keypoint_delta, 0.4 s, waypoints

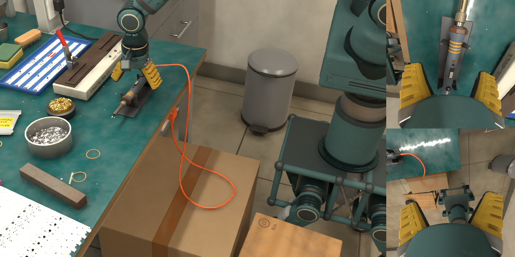R 65 513 1261, 0 100 0, 32 0 95, 87. L -132 700 1031, -1 100 0, -95 0 32, 79. Camera 753, 2 64 77, 100 -3 0

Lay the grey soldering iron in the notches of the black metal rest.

R500500500 L500414501493500501507500497
